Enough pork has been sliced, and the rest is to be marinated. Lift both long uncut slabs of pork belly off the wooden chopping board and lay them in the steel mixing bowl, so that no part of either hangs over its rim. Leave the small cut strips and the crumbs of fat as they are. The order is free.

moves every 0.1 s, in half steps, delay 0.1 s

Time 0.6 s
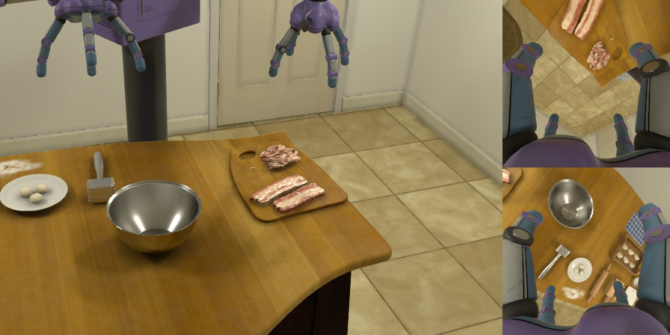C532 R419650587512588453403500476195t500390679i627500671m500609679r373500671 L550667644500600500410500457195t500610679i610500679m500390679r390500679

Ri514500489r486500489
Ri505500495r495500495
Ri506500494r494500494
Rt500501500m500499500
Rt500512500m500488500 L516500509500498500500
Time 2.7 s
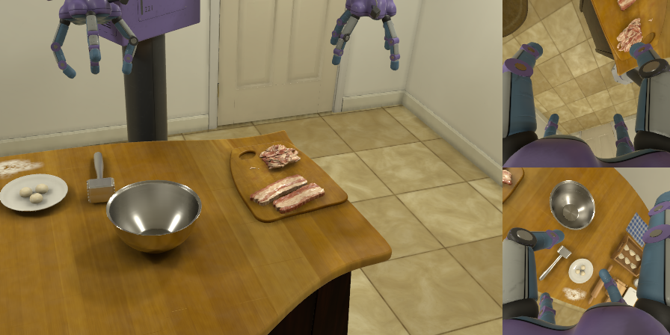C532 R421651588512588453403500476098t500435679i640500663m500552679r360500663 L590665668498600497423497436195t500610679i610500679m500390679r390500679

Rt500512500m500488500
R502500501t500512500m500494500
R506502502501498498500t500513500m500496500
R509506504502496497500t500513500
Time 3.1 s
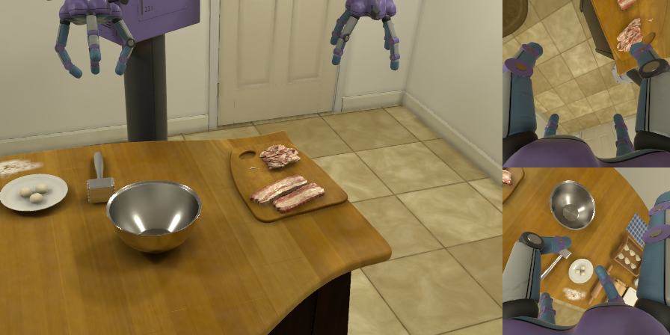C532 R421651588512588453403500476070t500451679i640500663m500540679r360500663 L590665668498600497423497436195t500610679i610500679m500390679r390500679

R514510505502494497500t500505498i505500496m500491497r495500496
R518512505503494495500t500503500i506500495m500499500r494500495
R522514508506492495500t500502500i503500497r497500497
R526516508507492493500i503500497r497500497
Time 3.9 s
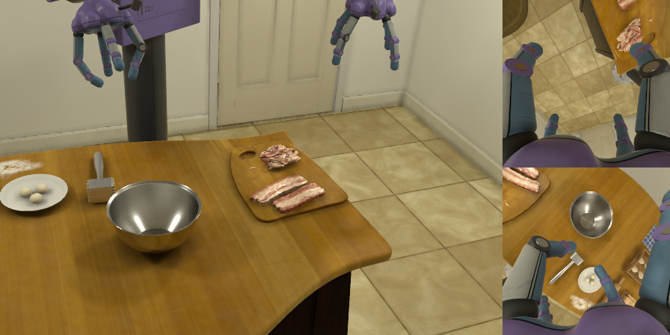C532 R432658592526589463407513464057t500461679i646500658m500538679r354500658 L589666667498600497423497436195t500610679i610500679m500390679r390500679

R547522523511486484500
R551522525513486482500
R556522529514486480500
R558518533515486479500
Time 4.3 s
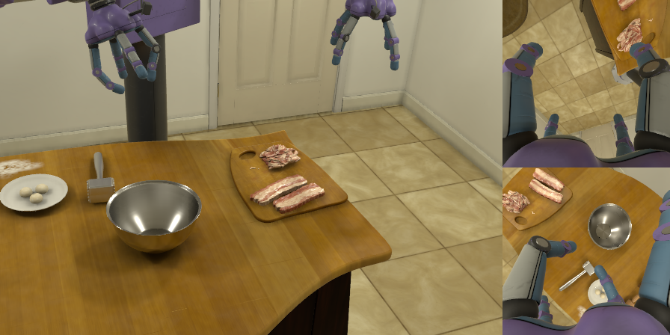C532 R443663598540588474414527457058t500461679i646500658m500538679r354500658 L590666667498600497423497436195t500610679i610500679m500390679r390500679

R559516534514486476500
R561512535515486474500
R563510539518486471500
R564504542519486469500
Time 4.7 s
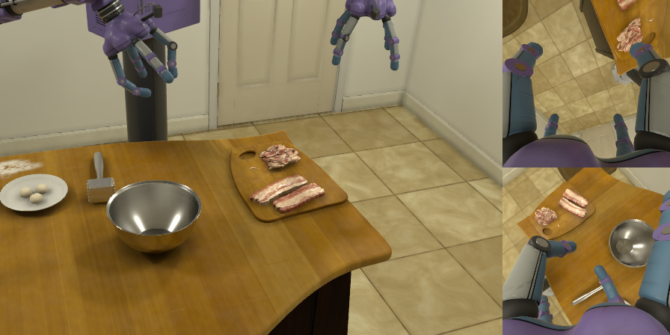C532 R456666607557581489425546453058t500461679i646500658m500538679r354500658 L590665668498600498423497436195t500610679i610500679m500390679r390500679

R562498540520488468500
R563494539522492464500
R561488538523494463500
R558482535525496461500
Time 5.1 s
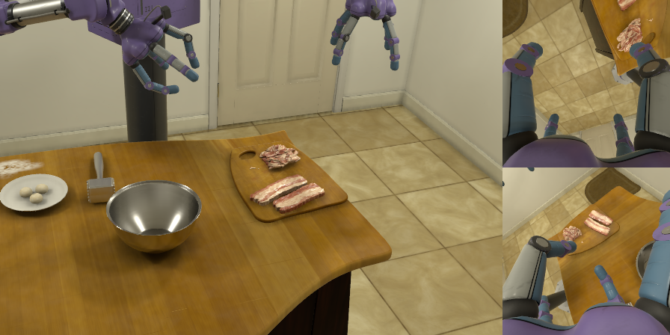C532 R470665616575566505442569457058t500461679i646500658m500538679r354500658 L590665668498600498423497436195t500610679i610500679m500390679r390500679

R556476531527498461500
R553470525528500459500
R549466517530504460500
R542466510532506461500
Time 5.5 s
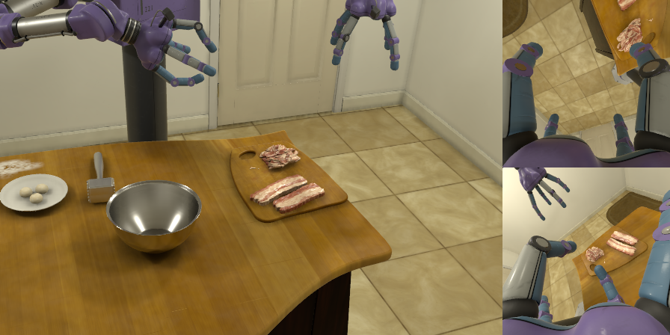C532 R482658623590540517465590472058t500461679i646500658m500538679r354500658 L590665667498600497423497436195t500610679i610500679m500390679r390500679

R536464501533510460500
R530466489535514461500
R522468479538516463500
R517474468541520462500
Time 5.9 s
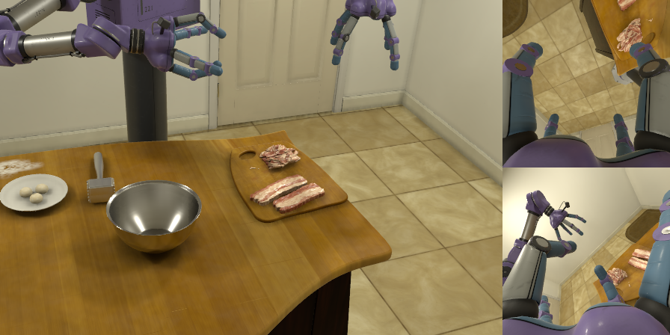C532 R489649622598509515491600499058t500461679i646500658m500538679r354500658 L590665668498600497423497436195t500610679i610500679m500390679r390500679

R512478457539522464500
R506468449529526464500
R501462442521530466500
R496464439520532468500
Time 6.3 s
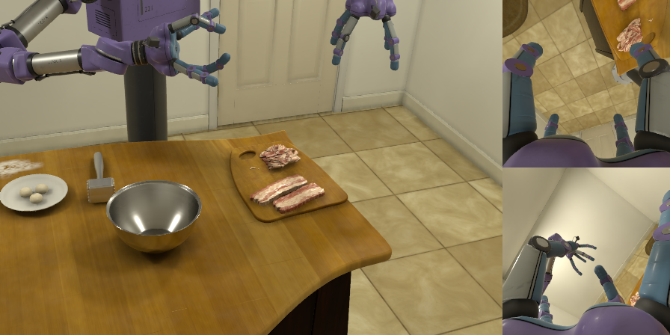C532 R492642612598481497519595523058t500461679i646500658m500538679r354500658 L590665667498600497423497436195t500610679i610500679m500390679r390500679

R491472435522534469500
R487482435524534473500
R482494434526534477500
R481508436528534481500
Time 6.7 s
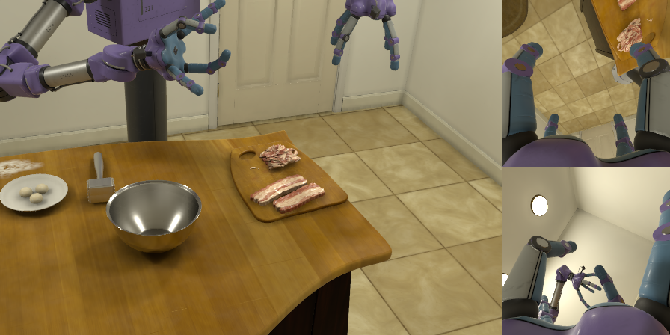C532 R489636597588464469545584531058t500461679i646500658m500538679r354500658 L590665668498600497423497436195t500610679i610500679m500390679r390500679

R482522439530534484500
R481534443534532487500
R482546449534530489500
R486558456535528495500
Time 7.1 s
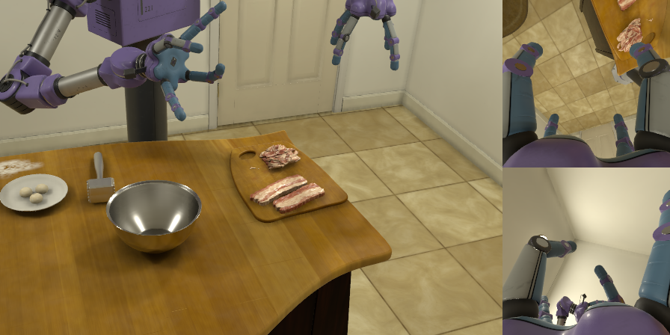C532 R484642583574466442561570537058t500461679i646500658m500538679r354500658 L590665668498600497423497436195t500610679i610500679m500390679r390500679

R490568466537526499500
R494576477539524503500
R500582486540520506500
R507586497539514507500
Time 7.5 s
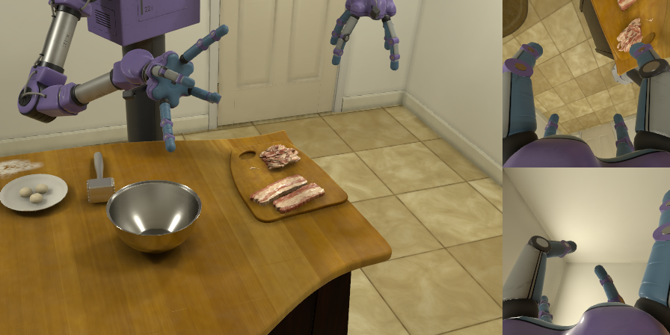C532 R482658575561485422569558543058t500461679i646500658m500538679r354500658 L590665668498600497423497436195t500610679i610500679m500390679r390500679

R510588510539510510500
R514588522539506515500
R514584519539504515500
R506574499539508510500
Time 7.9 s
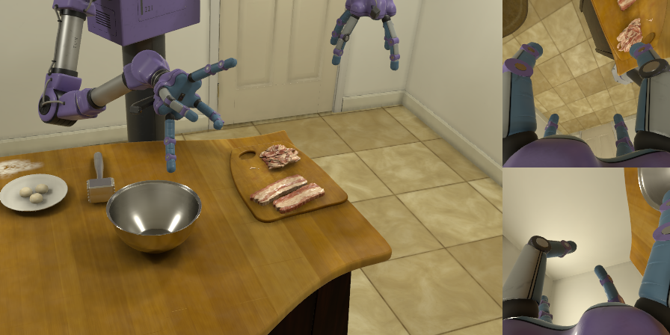C532 R484678578556513418567550554058t500461679i646500658m500538679r354500658 L590665668498600497423497436195t500610679i610500679m500390679r390500679

R496564481540510508500
R490556479539510510500
R486554481536510511500
R487550486534508511500i501500499
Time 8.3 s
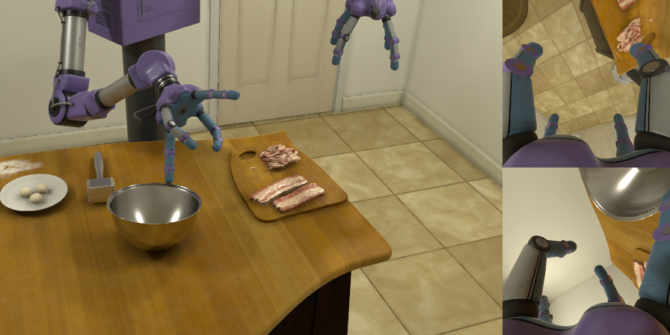C532 R483693575549540422569538562058t500461679i645500658m500538679r354500658 L590665668498600497423497436195t500610679i610500679m500390679r390500679

R488544492531506512500i501500499
R504544501524498522500
R531546512516484530500
R550544520512472532500
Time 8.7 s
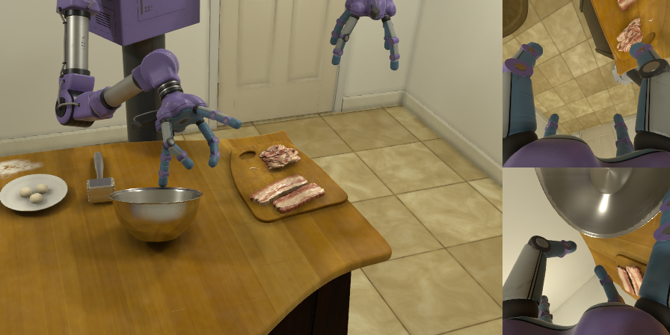C532 R483704575541561432564533569058t500461679i646500657m500538679r354500658 L589665667498600497423497436195t500610679i610500679m500390679r390500679

R554540528510468531500
R557534534508466530500
R560530539508464527500
R561524542507462525500
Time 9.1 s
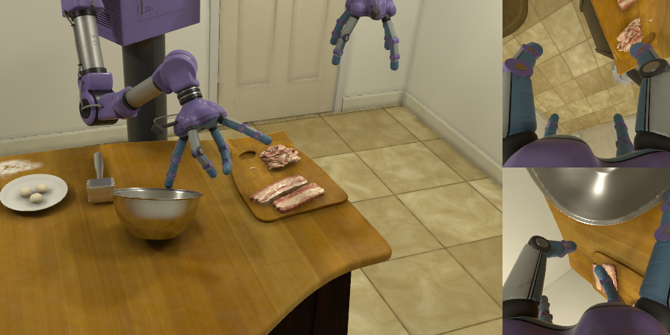C532 R495712582540574447536540584058t500461679i647500657m500538679r354500658 L590665668498600498423497436195t500610679i610500679m500390679r390500679

R560518544506462523500
R559512548506462523500
R558508550505460521500
R555506550503460517500
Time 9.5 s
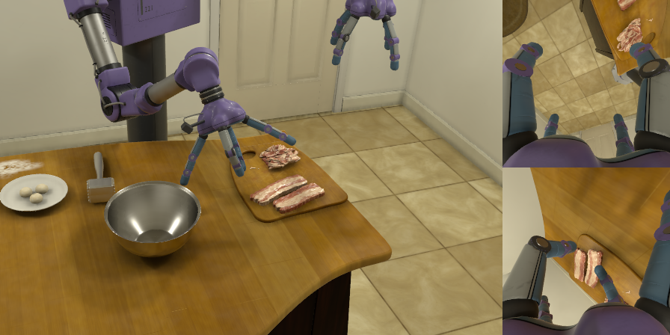C532 R508716592539584462503540591058t500461679i647500657m500538679r354500658 L590665668498600498423497436195t500610679i610500679m500390679r390500679

R554502549503460517500
R552498548503462514500
R543496540499466512500
R529498528495474511500
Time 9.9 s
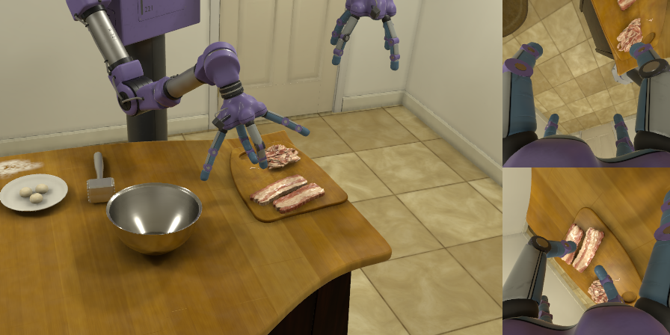C532 R519717603539589475472538588058t500461679i646500657m500538679r354500658 L590665668498600498423497436195t500610679i610500679m500390679r390500679

R524496519492480509500
R519498515491482506500
R517496514491484506500
R516496511493486507500
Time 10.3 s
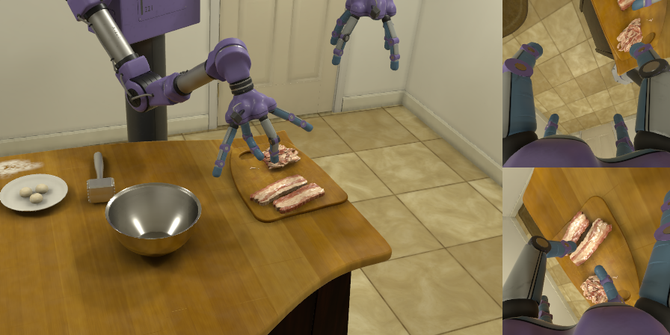C532 R524716607537589475456541580058t500461679i647500657m500538679r354500658 L590665668498600497423497436195t500610679i610500679m500390679r390500679

R516496511494486505500
R512496511494488505500
R510496510494490505500
R510498510495490504500
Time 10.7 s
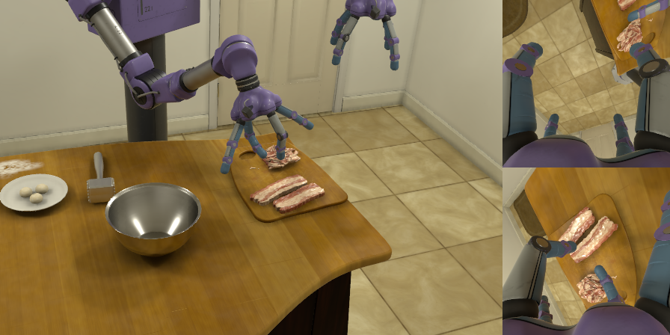C532 R527715610535590474446542573058t500461679i647500657m500538679r354500658 L589665668498600497423497436195t500610679i610500679m500390679r390500679

R508498506498492503500
R505498503499496502500
R505498503499496502500
R502500504
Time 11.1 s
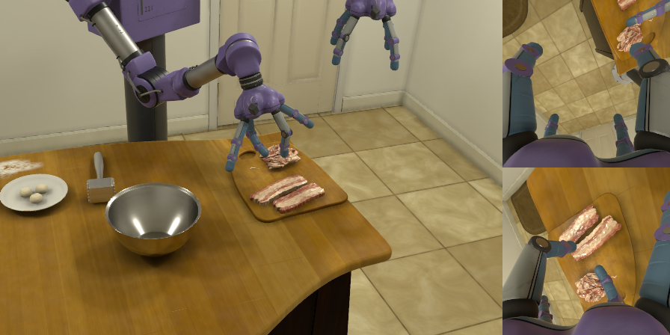C532 R528715611535590474442542569058t500461679i647500657m500538679r354500658 L590665668498600497423497436195t500610679i610500679m500390679r390500679

hold
hold
R505508496504500505500t500503500m500497500
R508516491508500513500t500506498i497500502m500490497r502500502
R512520486514498519500t500502500i499500501m500498500r499500500
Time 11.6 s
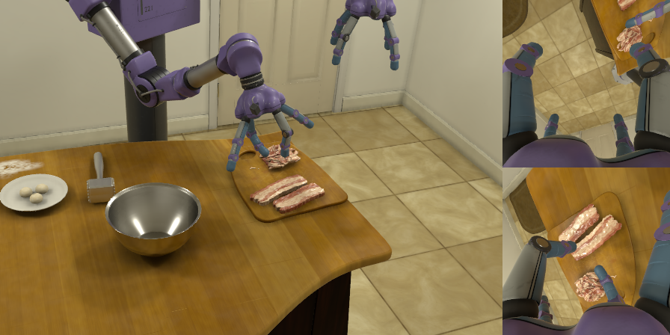C532 R529716611533591475440541569056t500462679i647500657m500538679r354500658 L590665668498600497423497436195t500610679i610500679m500390679r390500679

R512524486517498521500t500509497i497500503m500487495r503500503
R515528486517500524500t500498501i501500499m500502501r500500499
R516532484517500524500t500498502m500504502
R515530486517498521500t500496502r497500497
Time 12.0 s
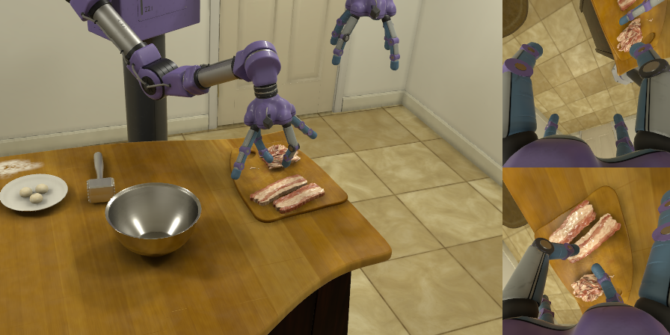C532 R531721609518597486435522572040t500469677i644500659m500528676r356500660 L590665667498600497423497436195t500610679i610500679m500390679r390500679

R511532488515498520500r497500497
R506538495511498515500r497500497
R502546497508500510500r497500497
R501548498504500505500r497500497
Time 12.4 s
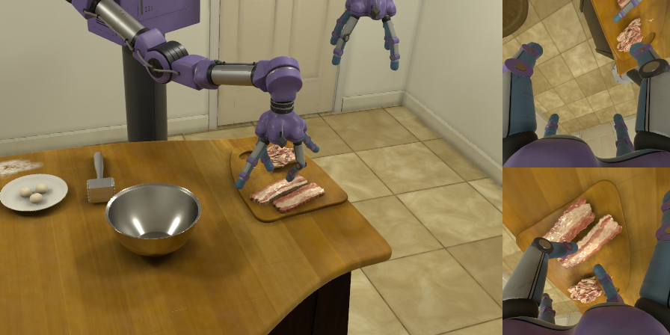C532 R533729607503600498432504573051t500465679i645500657m500535679r359500662 L590665667499600497423497436195t500610679i610500679m500390679r390500679

R501544498501500503500r497500497
R500536500r497500497
R500526500r493500494
R500516500
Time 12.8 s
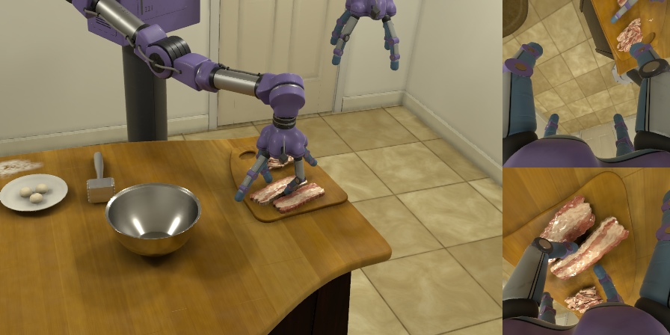C532 R533738606500600500432500573051t500465679i646500657m500535679r361500664 L590665667498600497423497436195t500610679i610500679m500390679r390500679

Rt500499500r492500493
R499508502502500501500t500498501r497500497
hold
hold
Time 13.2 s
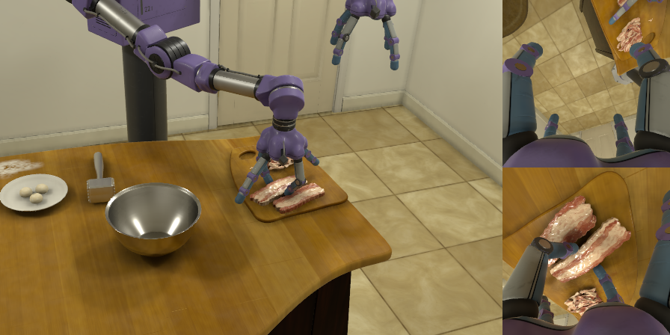C532 R533739606500600499432501573050t500466678i646500657m500535679r354500657 L590665668498600497423497436195t500610679i610500679m500390679r390500679

Rt500498501
hold
Rt500503501m500496500
Rm500495500
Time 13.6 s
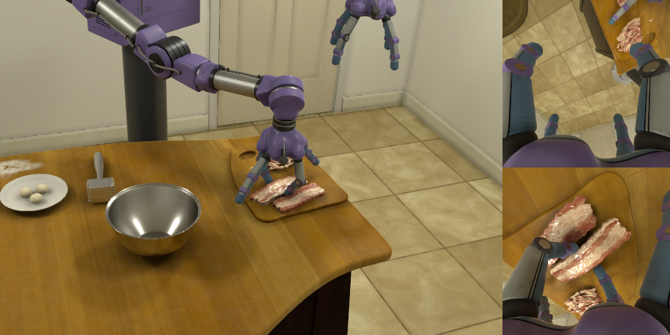C532 R533739606500600499432501573050t500465678i646500657m500535679r354500657 L590665668498600497423497436195t500610679i610500679m500390679r390500679

R499506502t500504500m500495500
Rt500505500m500495500
Rt500505500m500495500
R498506503t500499500m500494500
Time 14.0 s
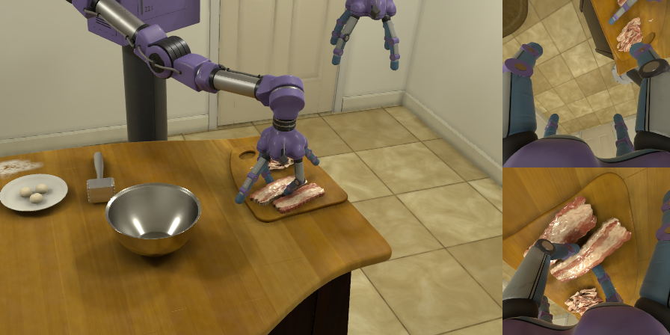C532 R533739606500600499432501573042t500469679i646500657m500531679r354500657 L590665668498600497423497436195t500610679i610500679m500390679r390500679

Rm500494500
Rm500493499
Rm500492499
Rm500492499
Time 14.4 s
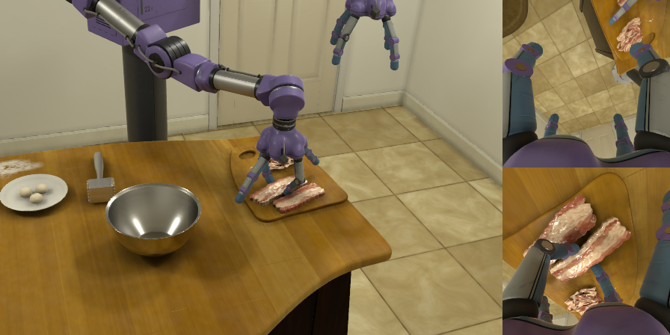C532 R533739606500600500432500573040t500468679i646500657m500527680r354500657 L589665668498600497423497436195t500610679i610500679m500390679r390500679

Rm500492499
R499510502m500492499
Rm500491499
Rm500491498
